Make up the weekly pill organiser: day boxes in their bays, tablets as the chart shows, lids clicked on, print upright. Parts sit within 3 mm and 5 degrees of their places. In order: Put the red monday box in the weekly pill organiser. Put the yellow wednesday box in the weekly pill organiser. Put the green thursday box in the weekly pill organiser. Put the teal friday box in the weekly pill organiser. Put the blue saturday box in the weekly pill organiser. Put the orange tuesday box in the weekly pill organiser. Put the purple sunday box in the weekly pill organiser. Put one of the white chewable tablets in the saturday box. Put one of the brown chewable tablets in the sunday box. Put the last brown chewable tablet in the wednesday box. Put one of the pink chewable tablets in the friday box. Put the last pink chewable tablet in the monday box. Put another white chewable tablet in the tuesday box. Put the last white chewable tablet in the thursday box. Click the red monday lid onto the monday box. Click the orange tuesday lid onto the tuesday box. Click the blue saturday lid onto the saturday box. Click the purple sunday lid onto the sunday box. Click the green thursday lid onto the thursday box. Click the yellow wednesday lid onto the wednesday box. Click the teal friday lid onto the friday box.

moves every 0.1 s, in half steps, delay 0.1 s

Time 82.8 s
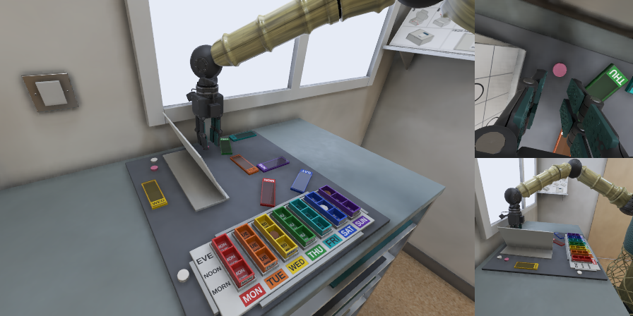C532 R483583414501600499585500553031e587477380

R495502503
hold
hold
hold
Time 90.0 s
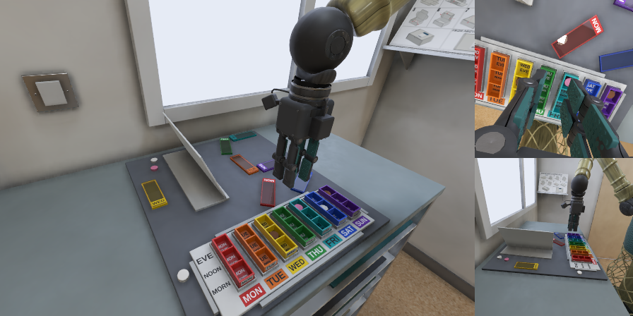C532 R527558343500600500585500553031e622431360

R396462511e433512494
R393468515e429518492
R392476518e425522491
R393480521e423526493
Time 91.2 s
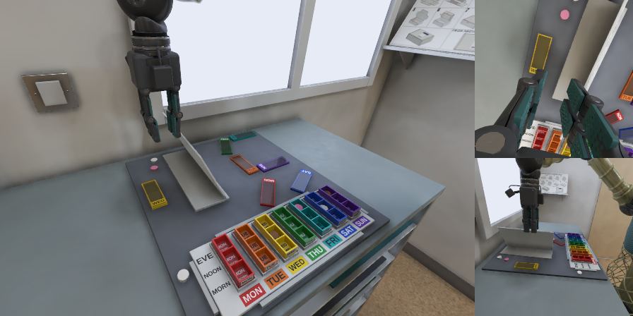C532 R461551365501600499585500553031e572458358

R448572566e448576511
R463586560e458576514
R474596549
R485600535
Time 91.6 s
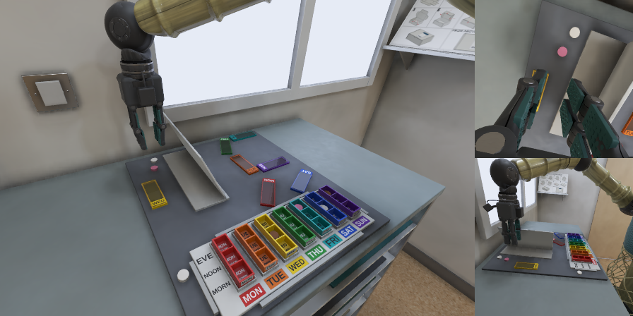C532 R450567379501600499585500553031e562475360

R493584521
R500560508
R501532503
hold
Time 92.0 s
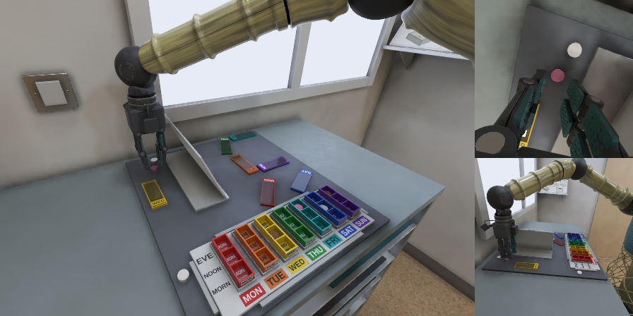C532 R449583382501600500585500553031e558482361

hold
hold
R500510500e502510507
R500520500
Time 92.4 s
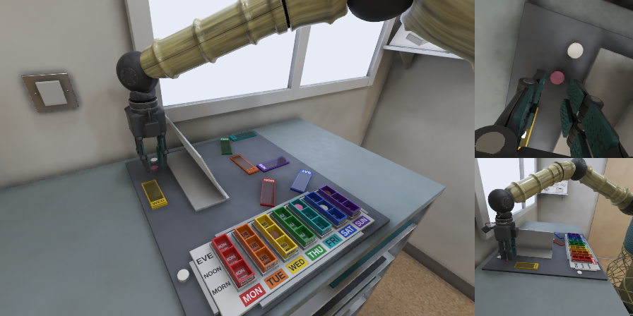C532 R449583383500600500585500553031e558482361

R502524501
R500518500
R500510500
R500502500
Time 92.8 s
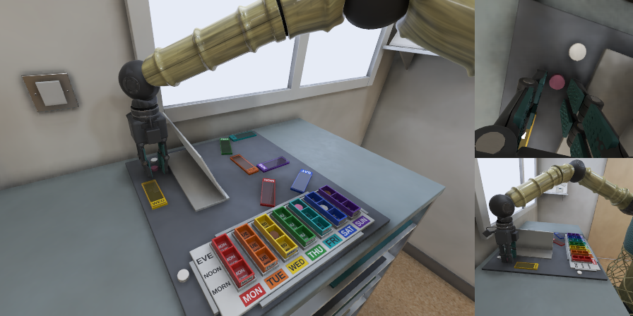C532 R449588383500600500585500553031e558485362

hold
hold
R501498498500500500485
hold
R500500500
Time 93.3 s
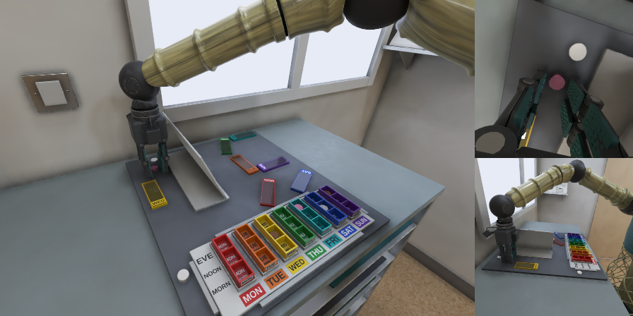C532 R449588383500600500585500553019e558485362

hold
hold
R500500500500500500496
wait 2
R503482490
R509466478
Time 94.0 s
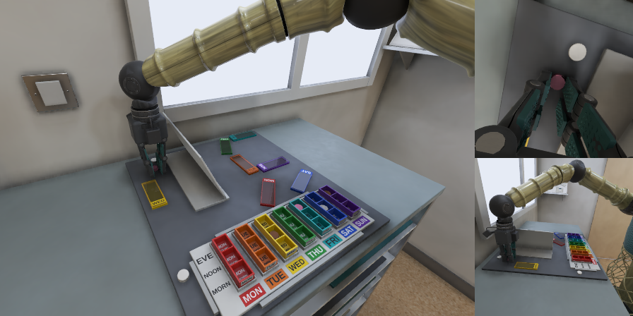C532 R449587382500600500585500553019e558484362

R525460447
R540468418e532434491
R548474406e535432490
R551482403e532436485
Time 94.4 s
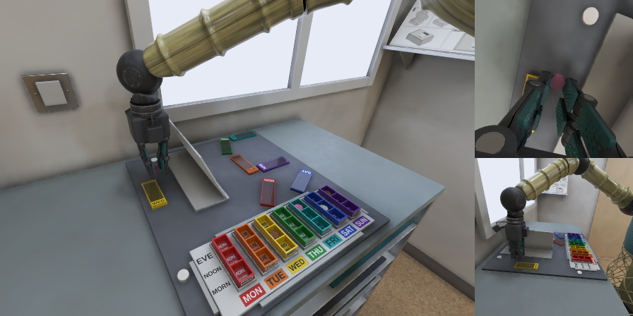C532 R457580367499600501585500553019e564470360

R553486403e527440481
R555490404e526444479
R558490407e524444476
R562492410e524448476
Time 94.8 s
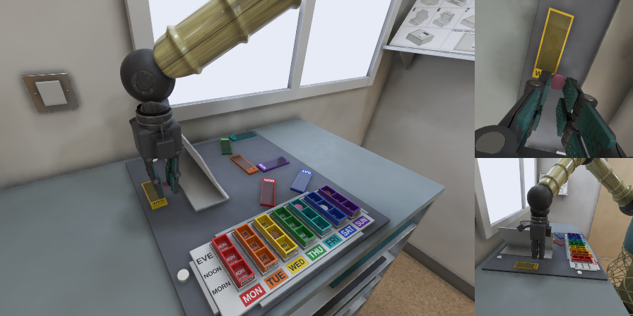C532 R468577346499600501585500553019e570457355

R563494411e523450474
R565496411e521452473
R569496413e522454471
R570498417e522454469
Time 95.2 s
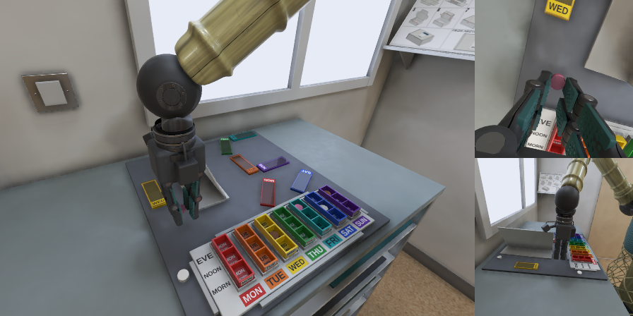C532 R483576327499600501585500553019e575445348

R575500421e523456467
R578500424e523458467
R583504428e523460467
R581506435e521462467
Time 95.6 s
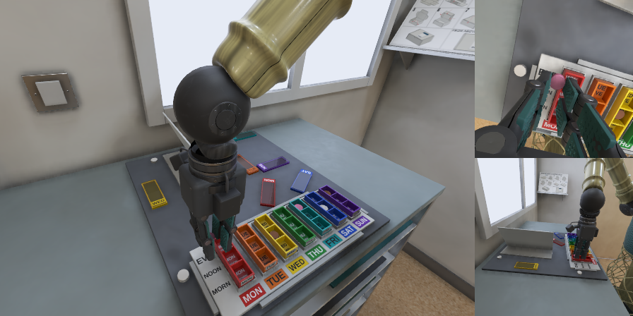C532 R499577310499600501585500553019e580435340

R563512453e510476474
R539518470e498490485
R517514486e495500494
R505506497e498502499
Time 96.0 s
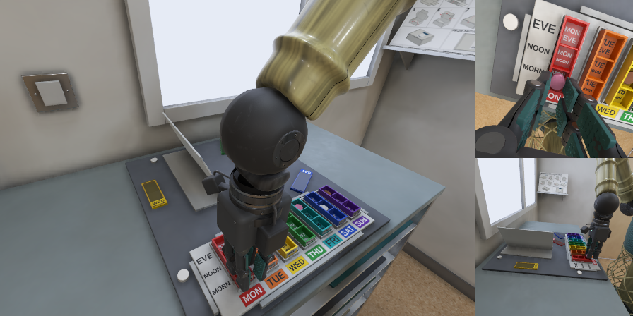C532 R509579303500600500585500553019e581431335

Re501502503
hold
R498500499500500500509
R497508501
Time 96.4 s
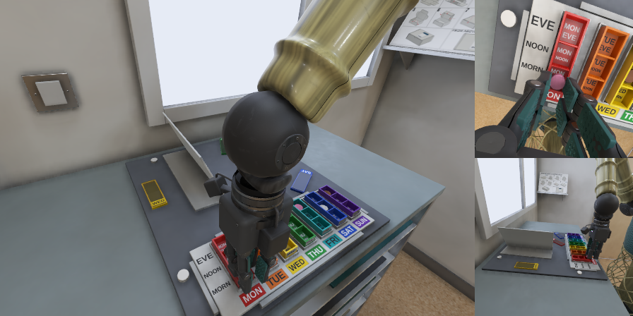C532 R509580303500600500585500553019e581432336

R499514502
R500510500
hold
R500500500
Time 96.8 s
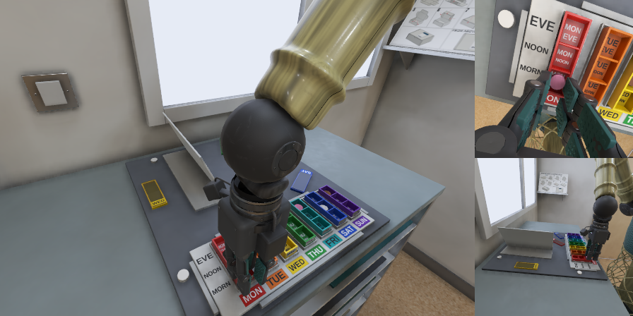C532 R509581303500600500585500553019e580432335

R500500500
hold
hold
R501500498500500500511
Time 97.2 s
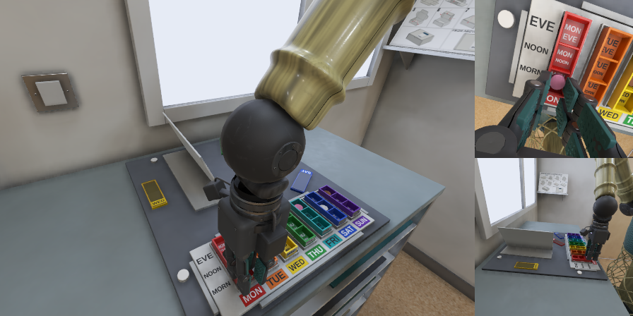C532 R509582303500600500585500553019e580432335

hold
R500500500
hold
hold
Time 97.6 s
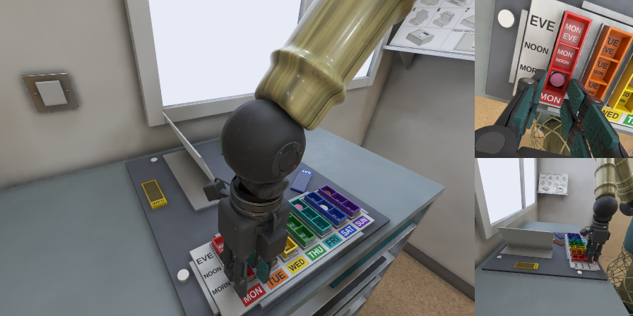C532 R509582303500600500585500553030e580432335

hold
R494486500500494500500
R487474500500484500500
R475478500500464500500e506518535
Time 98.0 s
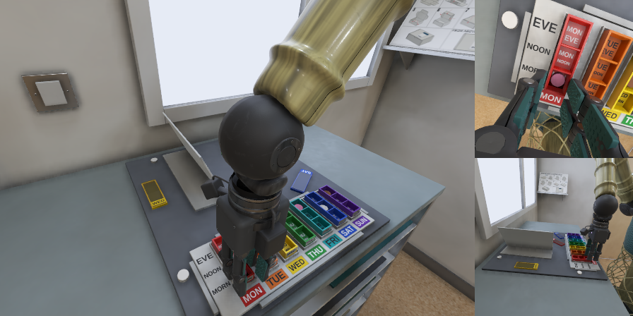C532 R508579303500600500582500558030e581432337

R460488502500444500500e493538550
R451494503500434500500e486548552
R449496503500432500500e481550547
R451500502502432501500e479552542
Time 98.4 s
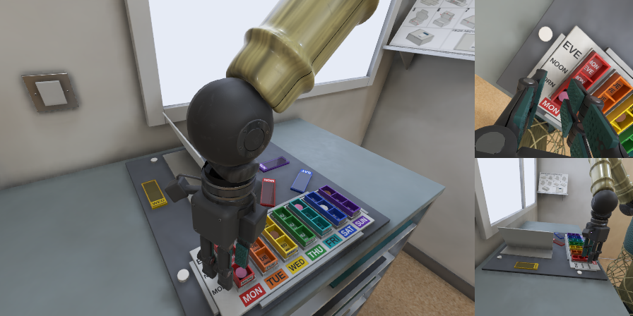C532 R498577304500600500547500588030e578442347

R451502502501432503500
R451506502499432502500
R451508502500432500500e472554529
R451514502500432500500e471558526
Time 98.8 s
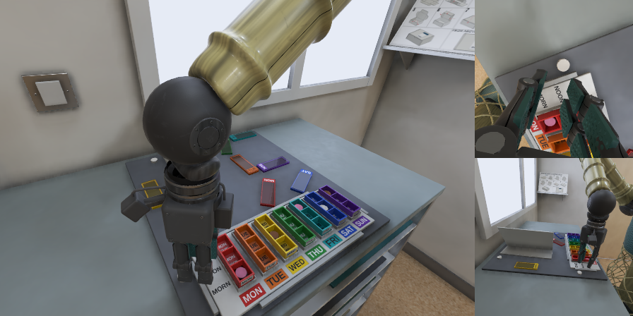C532 R487578305500600500497500600030e573454355

R453518502500436500500e471554520
R466522502499452502500e475544513
R477524499501470503500e481532509
R490516499501484503500e489518503
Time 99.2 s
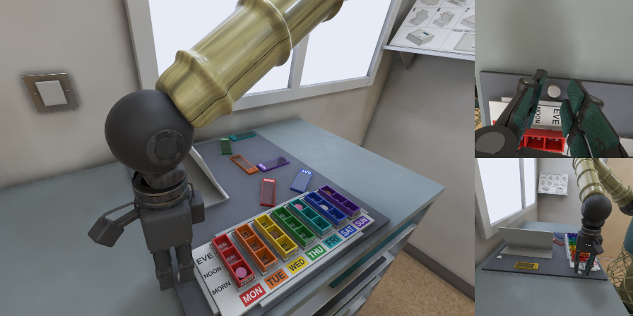C532 R479583305500600500461500592030e567464358

hold
R501498498500500500500
hold
R500502500
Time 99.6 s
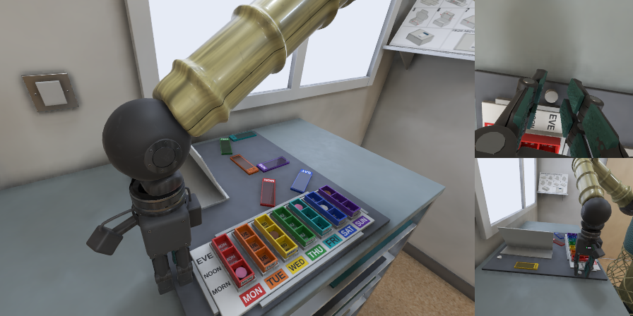C532 R479583305500600500459500591030e567464358

R500510500
R502518501
R502520501
R500518500
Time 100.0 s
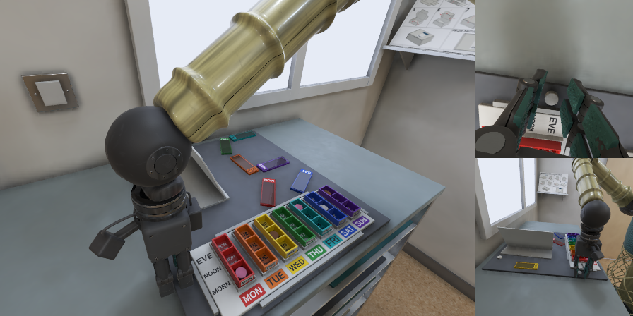C532 R479586305500600500459500591030e566466358

R500510500
hold
R500500500
hold
R500500500500500500485
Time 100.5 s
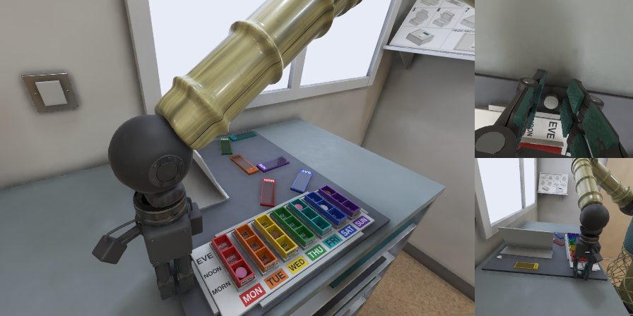C532 R479588305500600500459500591030e565466358

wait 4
R500500500500500500496
hold
hold
R502480501500504500500
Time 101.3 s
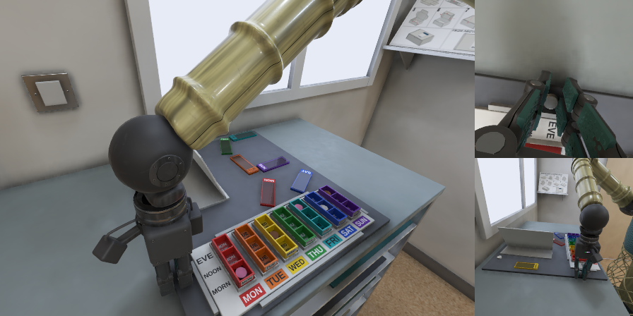C532 R479588306500600500459500591019e565466358

R507462504500512500500e520478504
R524456518500534500500e536464505
R540462533500556500500e549450503
R548470540500568500500e552448502
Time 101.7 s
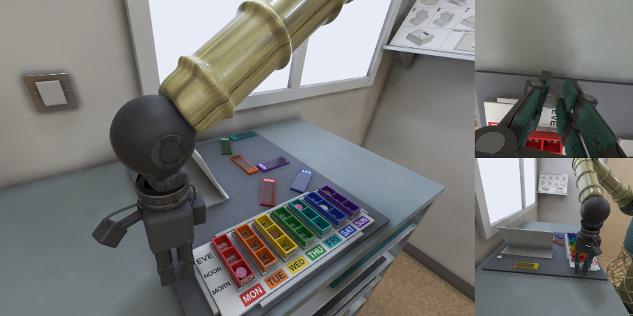C532 R483581308500600500476500597019e573458359

R548478540499570497500e549450498
R546488540499570497500e544454495
R548492540501570498500e542456492
R548494540500570500500e539458489
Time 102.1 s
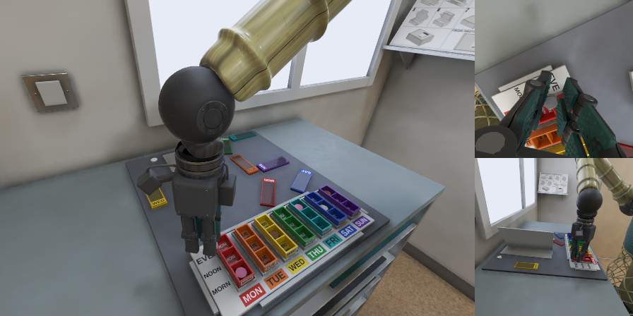C532 R493577317500600500529500596019e583448358

R548498540500570500500e538460487
R548502540501570498500e533462483
R545506537501566498500e527466481
R531512527500548500500e513478485
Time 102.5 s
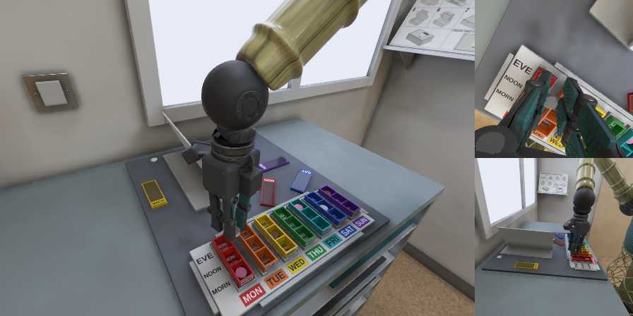C532 R504577326500600500573500568019e590440355

R520518517500530500500e501490490
R508514507501514498500e495498494
hold
hold
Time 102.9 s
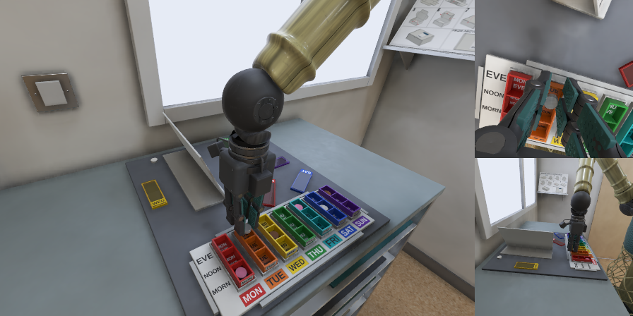C532 R508580329500600500585500552019e590439353

hold
R500508500500500500509
R500516500
R500512500
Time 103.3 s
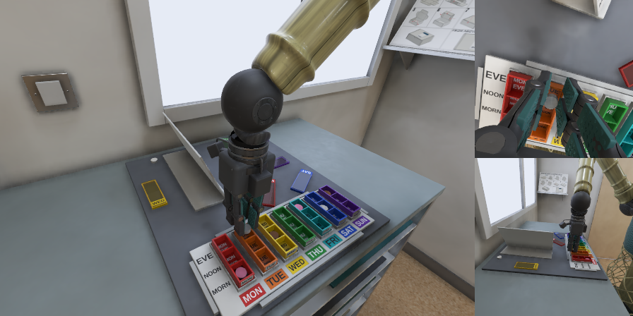C532 R508581329500600500585500552019e589439353

hold
hold
hold
hold
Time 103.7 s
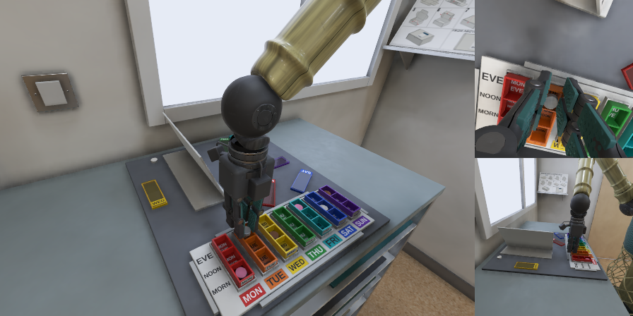C532 R508582329500600500585500552019e589439353

R500500500500500500511
hold
hold
hold
hold
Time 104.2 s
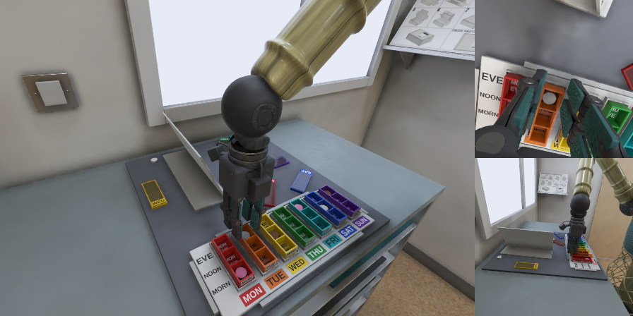C532 R508582329500600500585500552030e589439353

hold
R525496481500498500482
R547492464
R536494471e514480488
R514500490e504498499
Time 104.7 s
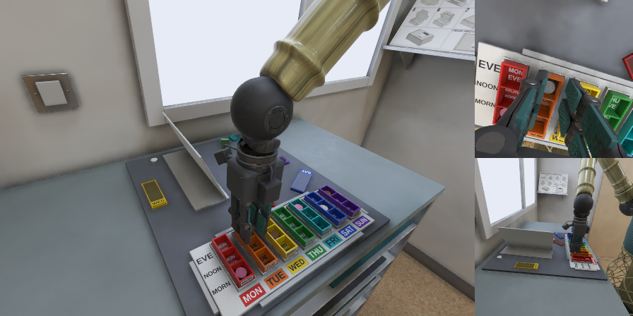C532 R514581324500600500585500553012e592435350

R499512502e495506503
R497518501e489508501
R501514498e489506501
R501508498e494504500
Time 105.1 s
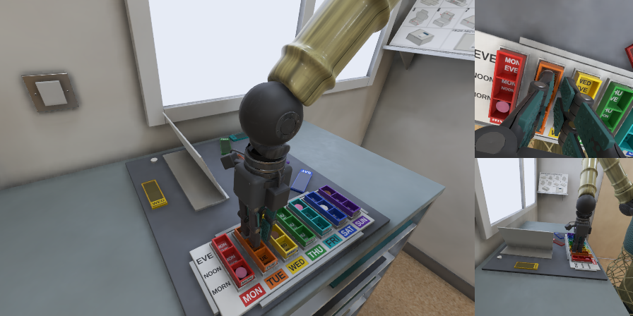C532 R514583324500600500585500553012e591437351

Re496502501
R499502502
hold
hold
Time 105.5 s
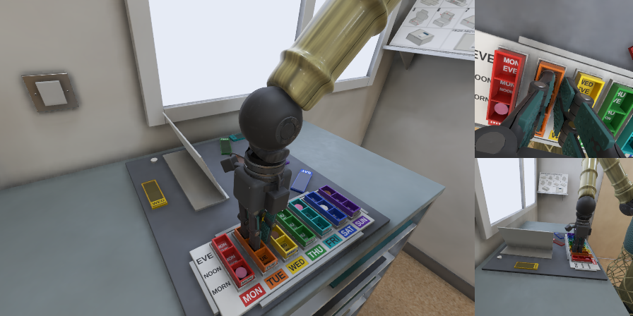C532 R514584324500600500585500553013e590437351

R500502500
hold
R501502503
R501502504
R501500503
R500496500
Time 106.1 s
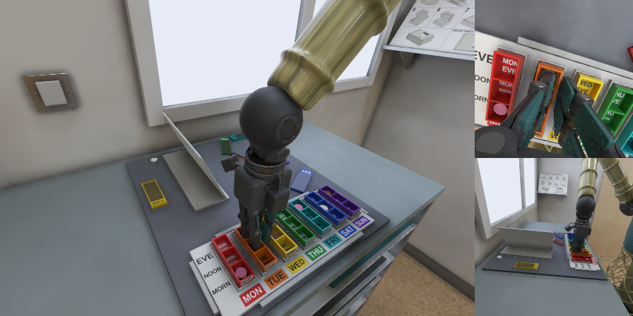C532 R514584325500600500585500553012e590437351

R500484500
R497476503
R483480526
R471490545e508520528
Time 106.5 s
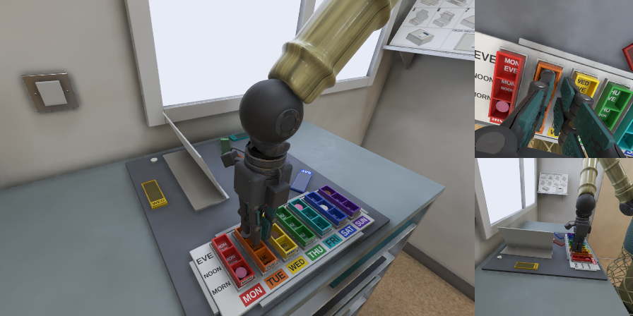C532 R514580326500600500585500553013e592436352

R477498535e504518522
Re500506506
R501498498
hold
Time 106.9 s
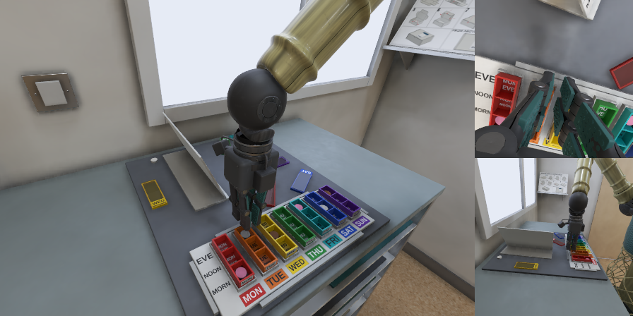C532 R510580332500600500585500553012e593439355

R500496500502500501516
R499478502
R498452499
R495422503500502500500e545478504
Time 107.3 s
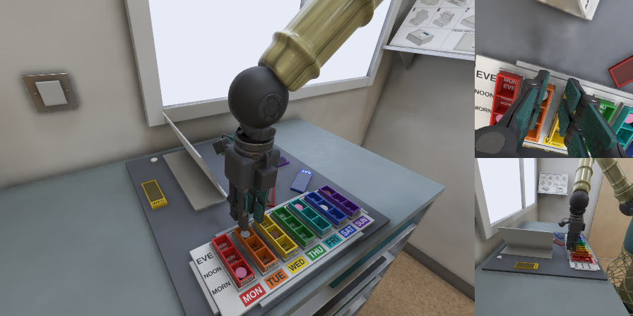C532 R510576332500600501585500553028e596436354

R491402508500504500500e555476505
R484394516498508499500e551474497
R479392521498510499500e542476492
R471396526500512500500e532480491
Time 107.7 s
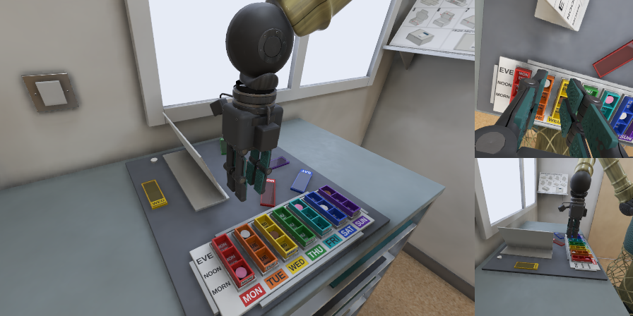C532 R508555334500600500587500549028e607431353

R465402531502516501500e518484489
R458408541504520501500
R449414549506522502500
R443424555511524504500e478482464
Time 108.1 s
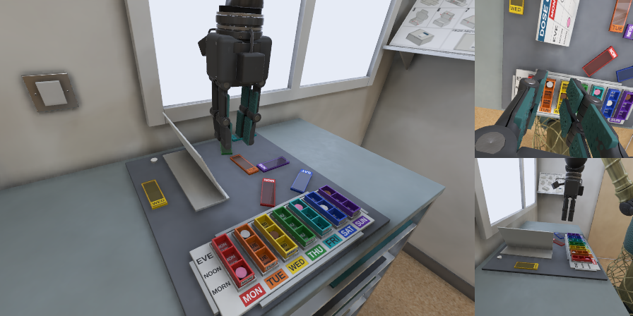C532 R500534342499600502593500538028e609427349

R437434560517528505500e467484458
R431444566520530504500e452488452
R428456570522532505500e438494449
R424468575524534503500e426504450
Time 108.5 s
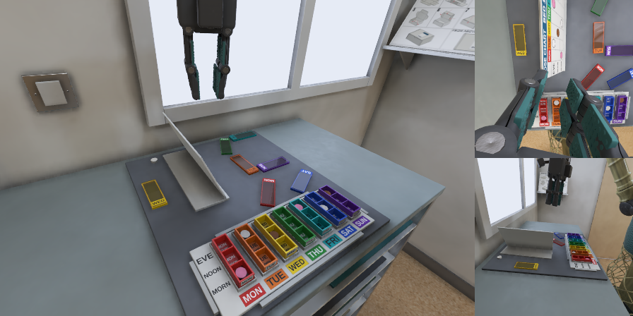C532 R486520356498599513599500517029e599425340

R423480579525536501500e412516452
R421496580525536501500e400530456
R419510579525536500500e393544460
R424526577526534498500e387562467
